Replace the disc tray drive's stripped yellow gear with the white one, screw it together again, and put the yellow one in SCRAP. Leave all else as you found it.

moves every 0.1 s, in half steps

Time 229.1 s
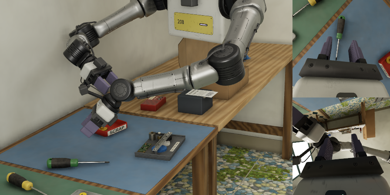C518 R463620646566560454557501582050e429596749 L441646617428569496494500600046e553595610

hold
hold
hold
hold
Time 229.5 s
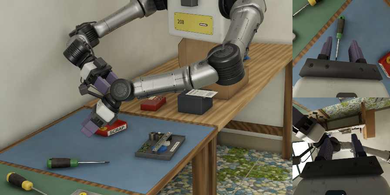C518 R463620646566560454557501582050e429596749 L441646617428569496494500600046e553595610

done
